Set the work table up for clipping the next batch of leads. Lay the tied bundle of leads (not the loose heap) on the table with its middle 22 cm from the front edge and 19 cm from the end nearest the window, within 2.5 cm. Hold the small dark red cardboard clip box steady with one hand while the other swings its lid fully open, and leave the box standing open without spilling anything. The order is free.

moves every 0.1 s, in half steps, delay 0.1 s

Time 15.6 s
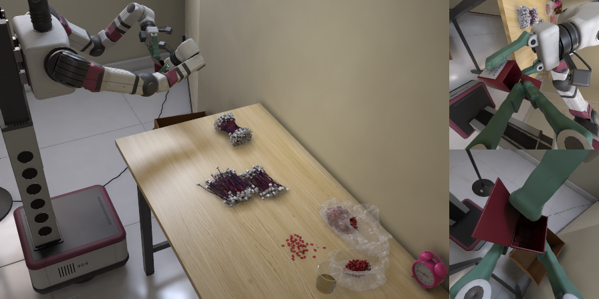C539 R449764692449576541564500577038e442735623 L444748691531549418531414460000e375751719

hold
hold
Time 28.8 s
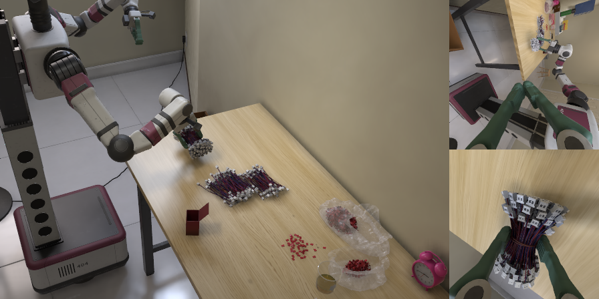C539 R485779597532593520422538450048e433743542 L424739708531549418531414460000e353739738

R493528495
R499514499
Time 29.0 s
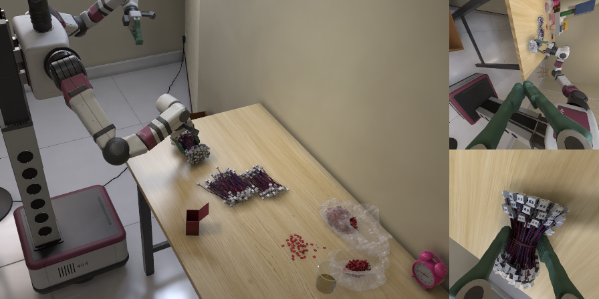C539 R483783596531593521422538450048e430745540 L425739708531549418531414460000e353739738

hold
hold
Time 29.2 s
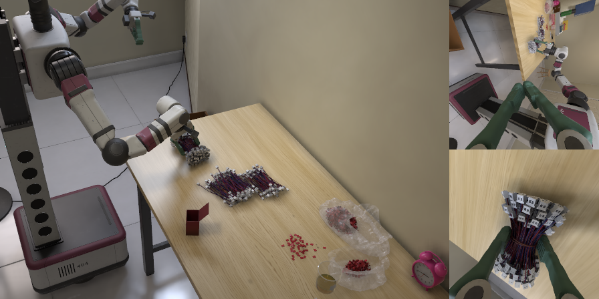C539 R483784596531593520422537450048e429746540 L425739709531549418531414460000e353739738

hold
R500500500500500500518
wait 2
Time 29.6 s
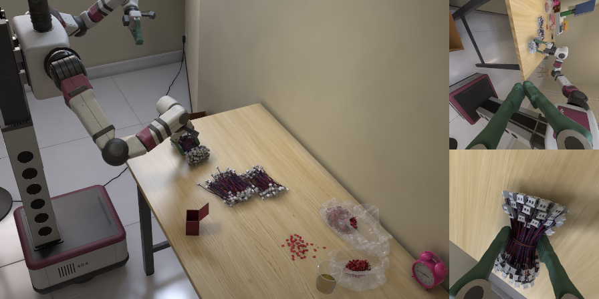C539 R483784596531593520422537450048e429746540 L425739708531549418531414460000e353739738

hold
hold
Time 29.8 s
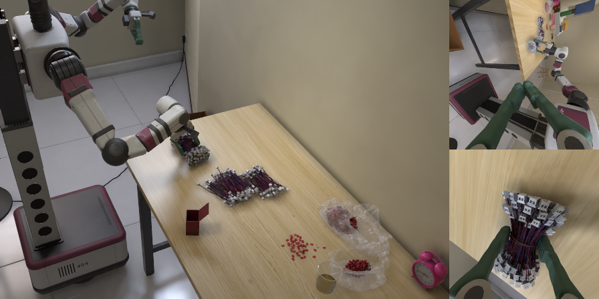C539 R483784596531593520422537450053e429746540 L425739708531549418531414460000e353739738

hold
R497496500500500500503
